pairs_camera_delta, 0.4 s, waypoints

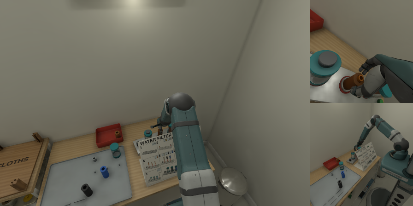R 40 203 1051, 1 81 58, -12 -58 81, 50, tips 15 14 124, 21 79 125, 4 79 125. Base. Camera 940, 0 -78 -62

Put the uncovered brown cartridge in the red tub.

position x=+1 y=+12 z=+9 rotation rx=-0.1 ry=-0.1 rz=+0.1 grip=-1 thumb thumb_x=+0 thumb_y=+0 thumb_z=+0 index index_x=+0 index_y=+1 index_z=+0 middle middle_x=+0 middle_y=+0 middle_z=+0 | base forward=+0 left=+0 turn_left=+0.0
